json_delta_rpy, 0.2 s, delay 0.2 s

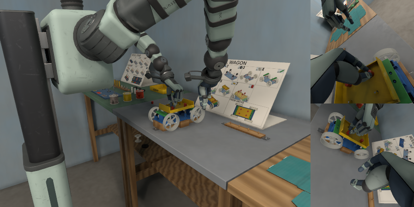R 421 -199 142, 0 1 -100, 55 84 0, 13, tips 12 21 105, 13 57 105, 5 37 62, -9 34 55. L 419 -22 103, -13 -5 -99, -25 97 -1, 0, tips 13 -30 105, 14 -46 106, 5 -36 62, -9 -34 55. Base. Camera -120 -728 374, 51 81 -28, 84 -54 -4

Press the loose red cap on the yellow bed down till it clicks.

{"right": {"position": {"x": 0.4, "y": -0.3, "z": -0.3}}, "left": {"position": {"x": 4.4, "y": 13.1, "z": 11.4}, "rotation": {"roll": 0.9, "pitch": -0.5, "yaw": 3.0}, "grip": 0.17, "thumb": {"thumb_x": -0.2, "thumb_y": 8.6, "thumb_z": -0.3}, "index": {"index_x": -1.2, "index_y": -9.0, "index_z": -1.2}}}
